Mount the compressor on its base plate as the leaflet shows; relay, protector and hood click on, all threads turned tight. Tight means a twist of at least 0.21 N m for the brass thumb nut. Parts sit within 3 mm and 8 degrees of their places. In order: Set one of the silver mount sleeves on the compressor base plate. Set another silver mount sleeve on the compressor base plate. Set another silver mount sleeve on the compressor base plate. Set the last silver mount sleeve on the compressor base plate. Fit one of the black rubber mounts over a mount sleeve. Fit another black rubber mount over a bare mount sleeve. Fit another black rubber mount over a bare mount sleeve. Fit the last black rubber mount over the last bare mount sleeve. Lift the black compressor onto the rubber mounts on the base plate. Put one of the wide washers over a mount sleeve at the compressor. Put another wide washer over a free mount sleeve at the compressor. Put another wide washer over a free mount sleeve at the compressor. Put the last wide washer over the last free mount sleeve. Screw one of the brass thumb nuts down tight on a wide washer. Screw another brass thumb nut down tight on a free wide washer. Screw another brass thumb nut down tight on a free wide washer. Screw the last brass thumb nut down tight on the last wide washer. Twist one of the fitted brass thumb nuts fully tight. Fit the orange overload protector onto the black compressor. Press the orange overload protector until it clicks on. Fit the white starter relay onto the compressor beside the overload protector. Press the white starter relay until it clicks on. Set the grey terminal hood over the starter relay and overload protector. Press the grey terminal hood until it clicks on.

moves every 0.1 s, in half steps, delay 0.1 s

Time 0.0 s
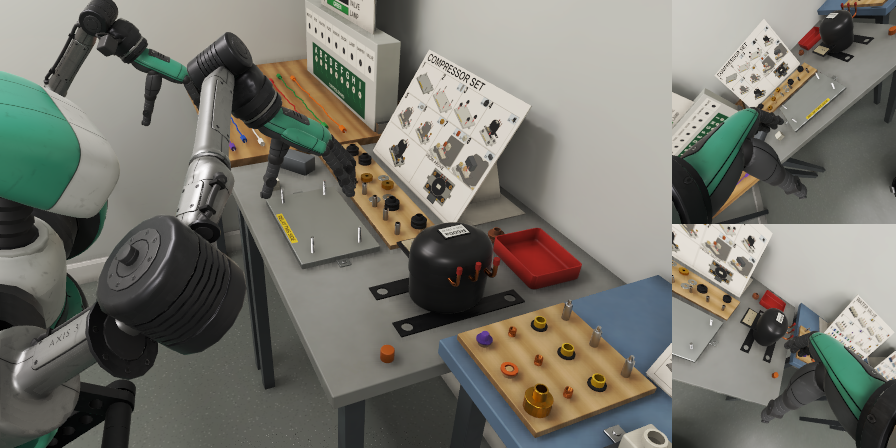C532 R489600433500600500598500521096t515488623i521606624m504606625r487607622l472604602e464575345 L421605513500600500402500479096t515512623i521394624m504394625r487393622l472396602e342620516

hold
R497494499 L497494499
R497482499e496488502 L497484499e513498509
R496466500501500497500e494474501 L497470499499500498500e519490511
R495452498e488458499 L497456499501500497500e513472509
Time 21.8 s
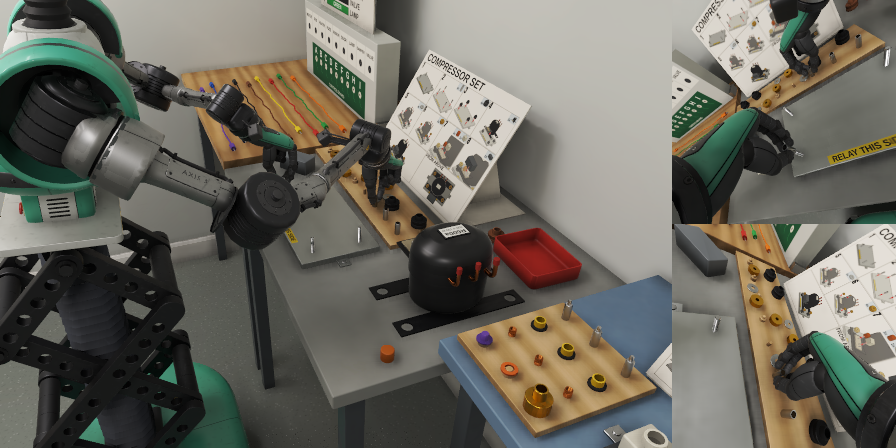C532 R522660527500600500533500594008t515536624i524558625m506559625r490540567l478539560e471611433 L469651532501600501414501449003t515462624i524444625m506446625r490457556l478458551e390615582

Rt500502500i500495500m500498500
R500494500t500499500i500495500m500501500
R500486500t500503499i499499499m500499499
R499470498t500508498i499499499m500496499r500500498l501500498
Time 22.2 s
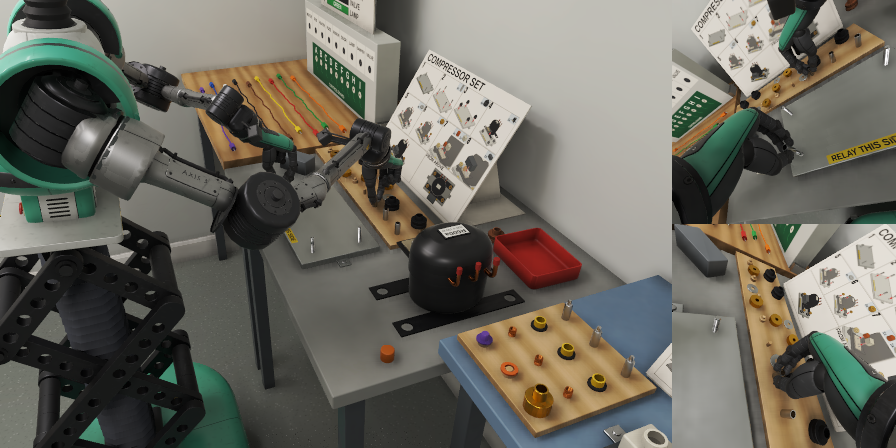C532 R522659527500600500533500594006t515535625i524554626m506558626r490540567l478539560e471611433 L469651532501600501414501449003t515462624i524444625m506446625r490457556l478458551e390615582

R499456494t501511497i499499499m500495499r500500497l501500497
R494446469500506500500i499497499m500495498
R488448442500514500500i499496498r500500497l501500497
R481466414500518500500i499495498m500494497r500500497
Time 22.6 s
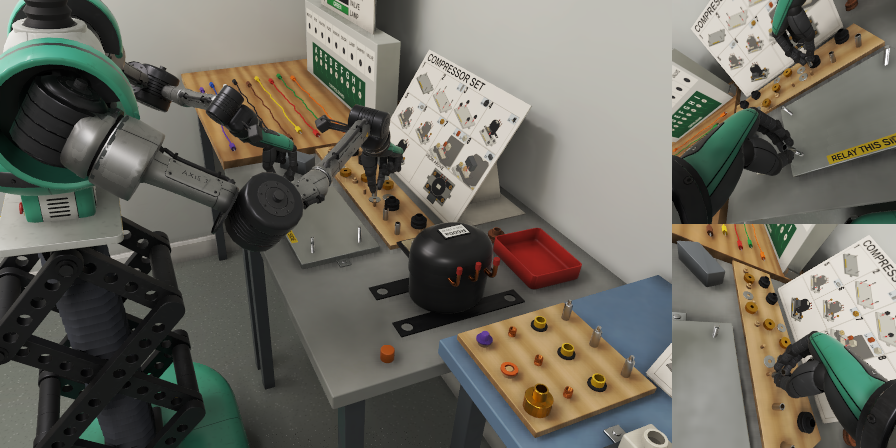C532 R521650523500600500536500593003t516538624i524555625m506557626r490540564l479539557e472609429 L469651532501600501414501449003t515462624i524444625m506446625r490457556l478458551e390615582

R476486399500520500500t500510496r500500497l500500498
R473500393499522503500t500511496i499495498m500493497r500500497l500500498
R475502397499522503500t500512496l500500498e474496399
R479500415498518501500r500501497l500501498
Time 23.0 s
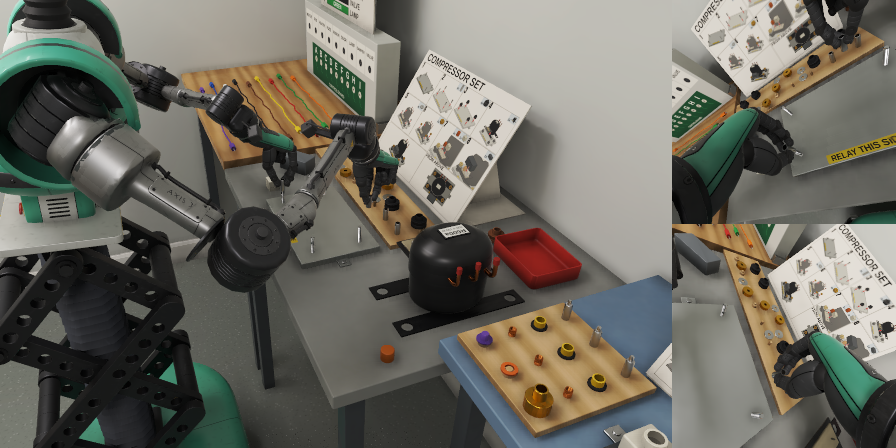C532 R516647503500600500549499587002t516538624i524555625m507557626r490540560l479539554e469611409 L469651532501600501414501449003t515462624i524444625m506446625r490457556l478458551e390615582

R486500438498514501500m499493497l500501498 Lt499491497i499507497
R491502467
Rr500501498l500501498
hold
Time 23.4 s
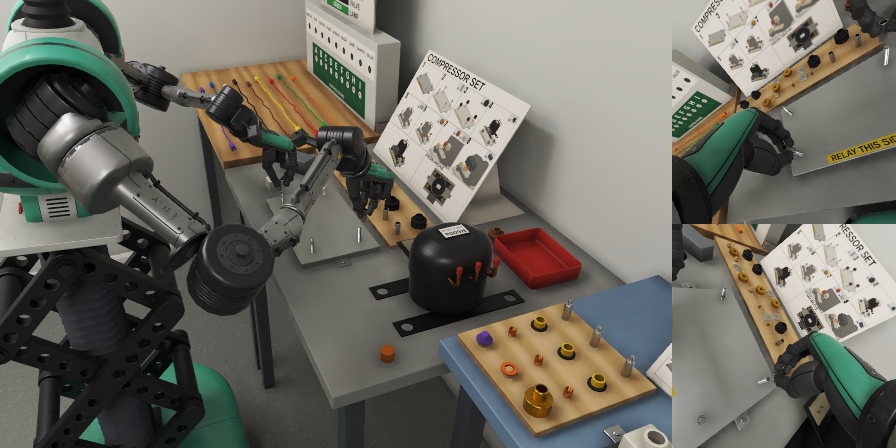C532 R513647492500600500556500583002t516538624i524555625m506557626r490541558l478540552e465610395 L468651532501600501414501449002t514462624i524445625m506445625r490457556l478458551e390615582

Lt502489497i499504499
Rr499502499l500501500
hold
Li498506498
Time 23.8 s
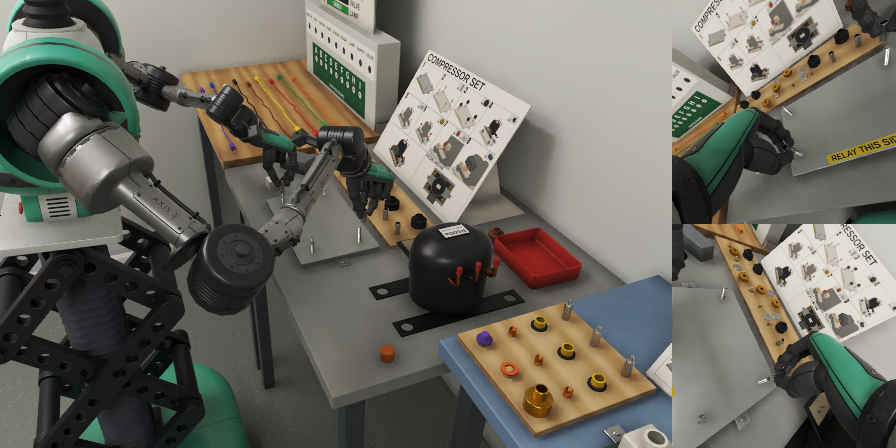C532 R513647492500600500556500583002t516539624i524555625m506557626r490542556l478542551e465610395 L469651532501600501414501449002t515462624i524444625m506445625r490457556l478458551e390615582

hold
hold
R494500496500502496500
R487502495501502493500
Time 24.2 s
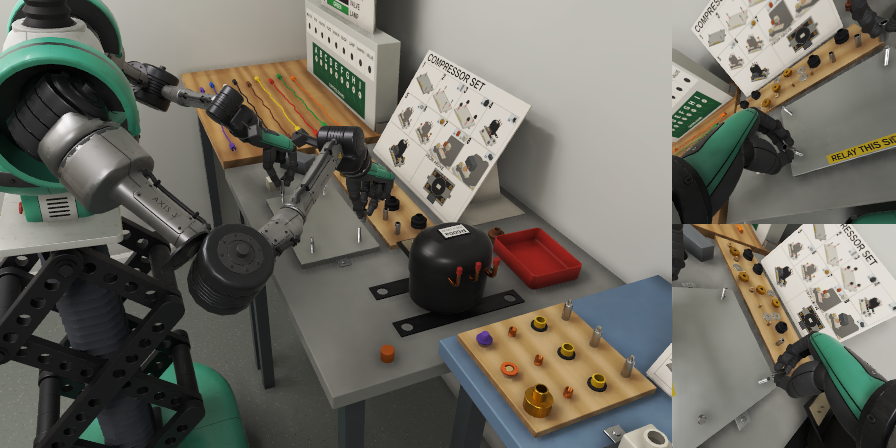C532 R513647492500600500556500583002t516539624i524555625m506557626r490543556l478542551e465610395 L469651532501600501414501449002t515462624i524443625m506445625r490457556l478458551e390615582

R484506494502500495500
R489508496
R496510497
R503508501 Lt500490496
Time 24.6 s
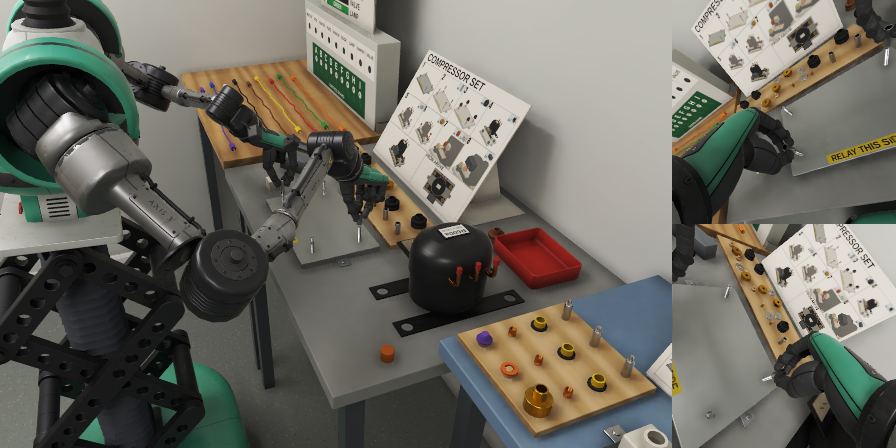C532 R511648491503600500557498582002t516539624i524555625m506557626r490543556l478542551e463610393 L469651532501600501414501449002t515462624i524443625m506445625r490457556l478458551e390615582

R505508502
R505508502
R502506499t500511496i499496499m500492496
R497506499
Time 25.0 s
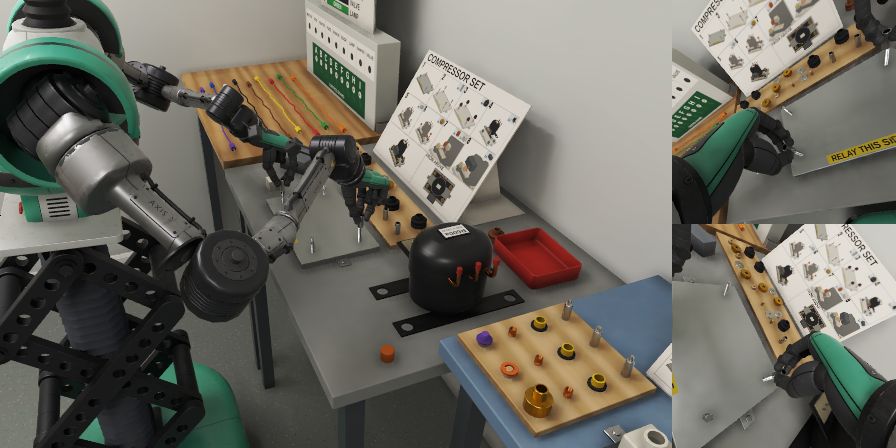C532 R512650491503600500557498582002t516539624i524555625m506557626r490543556l478542551e463611393 L469651532501600501414501449002t515462624i524444625m506445625r490457556l478458551e390615582

hold
hold
hold
R500514500 L500514500t499490497
